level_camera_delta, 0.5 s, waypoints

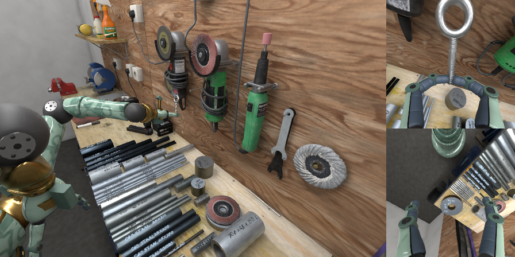R -195 280 175, 0 100 0, 16 0 99, 83, tips 0 -50 96, 0 49 97. L -65 334 686, 76 33 56, 65 -31 -69, 2, tips 0 7 83, 0 -6 85. Camera 586, -1 50 87, 100 1 0

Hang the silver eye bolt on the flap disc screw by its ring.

R499499499500500500500 L514476518541510505498t500491493i500516488
